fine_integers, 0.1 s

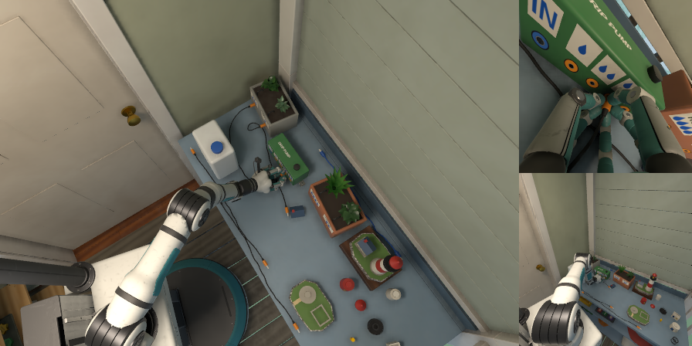R 662 406 29, 87 15 -48, 10 -99 -12, 13, tips 0 -15 145, 17 -5 143, 8 13 145, -8 11 144, -11 -5 143. Base. Camera 472 -34 1474, 7 32 -95, 95 -32 -4
66221,40622,2941,-25756,-379,-15118,1339,0,-1535,14497,1720,-508,14334,767,1265,14495,-829,1121,14415,-1125,-499,14347,0,0,0

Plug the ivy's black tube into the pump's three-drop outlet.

66191,40643,2878,-25783,-392,-15096,3322,0,-2434,14657,2247,-751,14747,1567,2065,14695,-1419,1954,14714,-2525,-799,14747,15,9,-4
